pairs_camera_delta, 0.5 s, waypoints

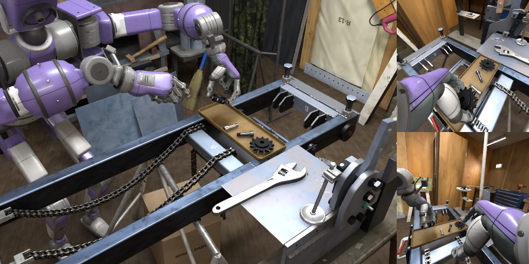R -70 -93 1042, 35 39 85, 93 -12 -33, 46, tips 15 5 124, 15 88 126, 7 44 75, -10 40 66. L 67 -109 1230, -33 92 20, -93 -27 -26, 51, tips 15 -13 125, 25 -79 125, 7 -79 125, -10 -43 56. Base. Camera 1555, -1 -79 -61

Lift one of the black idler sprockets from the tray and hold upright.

R: position x=+24 y=-34 z=+21 rotation rx=-3.7 ry=-3.1 rz=-4.6 grip=+1 thumb thumb_x=+0 thumb_y=+0 thumb_z=+1 index index_x=+0 index_y=+0 index_z=+0 middle middle_x=+0 middle_y=+0 middle_z=+0 ring ring_x=+0 ring_y=+0 ring_z=+0 | L: position x=-5 y=-6 z=-12 rotation rx=-10.5 ry=-18.4 rz=+2.7 grip=-15 thumb thumb_x=+4 thumb_y=-45 thumb_z=-14 index index_x=-3 index_y=+24 index_z=-5 middle middle_x=-1 middle_y=+24 middle_z=-8 ring ring_x=+0 ring_y=+1 ring_z=+1 | base forward=+0 left=+0 turn_left=+0.0
